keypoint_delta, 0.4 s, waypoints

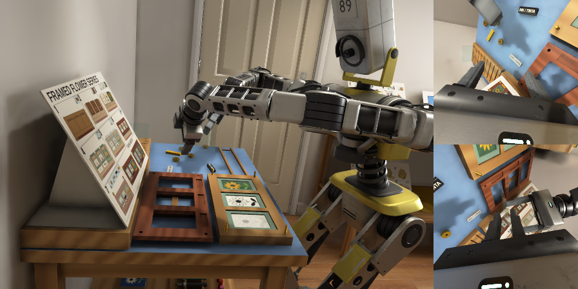R -5 243 986, -36 58 -73, 22 -71 -67, 20. L -74 264 927, -22 71 67, 22 70 -67, 84. Base. Camera 403, 3 28 96, 99 -10 0

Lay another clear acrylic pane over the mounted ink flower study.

R480479553491514525491522518 L524518470504506475508532484 B500500500
